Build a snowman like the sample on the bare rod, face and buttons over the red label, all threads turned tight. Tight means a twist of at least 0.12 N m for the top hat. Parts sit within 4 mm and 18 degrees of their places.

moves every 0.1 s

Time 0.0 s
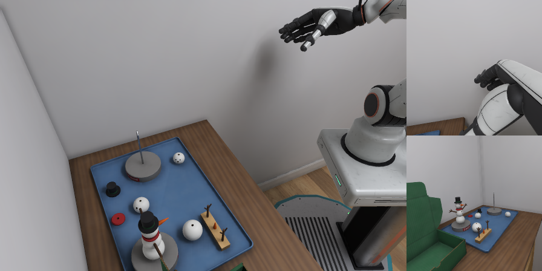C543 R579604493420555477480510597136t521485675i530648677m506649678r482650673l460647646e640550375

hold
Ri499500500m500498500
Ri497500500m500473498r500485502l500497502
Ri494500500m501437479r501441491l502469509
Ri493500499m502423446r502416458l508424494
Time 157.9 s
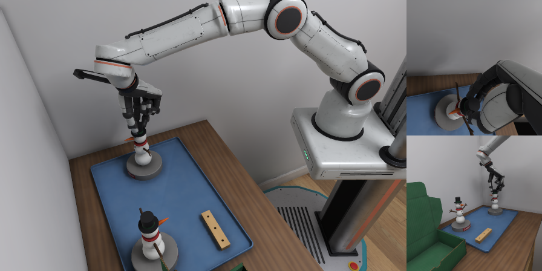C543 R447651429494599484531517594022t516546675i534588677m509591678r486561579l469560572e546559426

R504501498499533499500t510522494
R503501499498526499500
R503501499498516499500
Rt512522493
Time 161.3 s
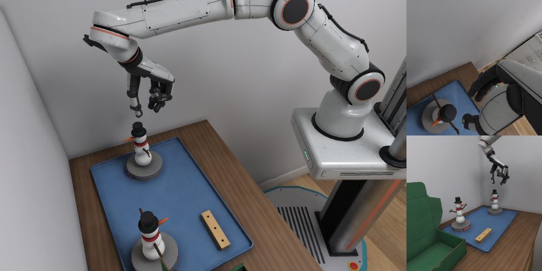C543 R457632431489598486560518578041t521535676i533597678m509597678r486557594l470555585e550553429

R506467502
R504478501
R502490501
hold
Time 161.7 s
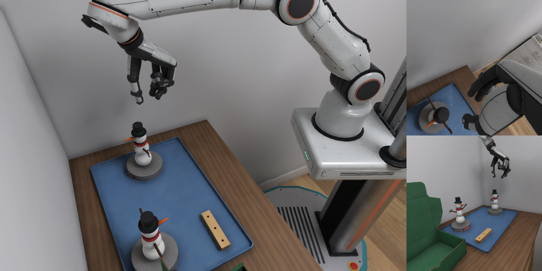C543 R459622431490598486560517578041t521535676i533597678m509597678r486557594l470555585e552551429

R501499501
hold
hold
hold
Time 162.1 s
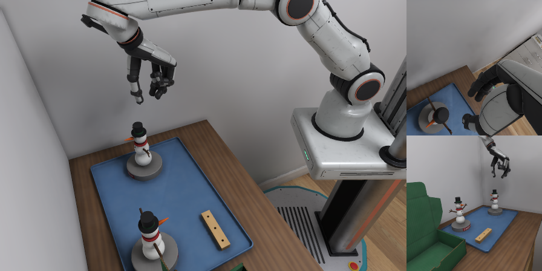C543 R459622431490599486560517578041t521535676i533597678m509597678r486557594l470555585e551551429

hold
hold
hold
hold
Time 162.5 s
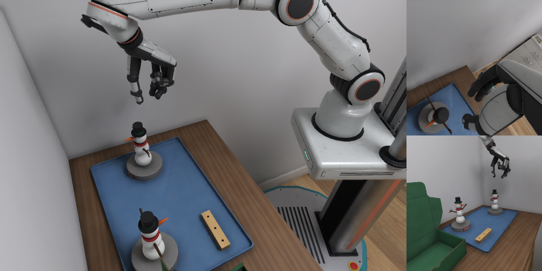C543 R459622431490599486560517578041t521535676i533597678m509597678r486557594l470555585e551551429

hold
hold
hold
hold
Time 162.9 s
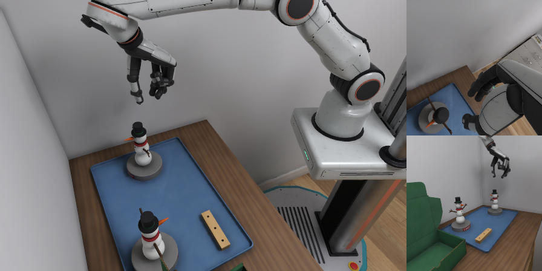C543 R459622431490599486560517578041t521535676i533597678m509597678r486557594l470555585e551551429

done
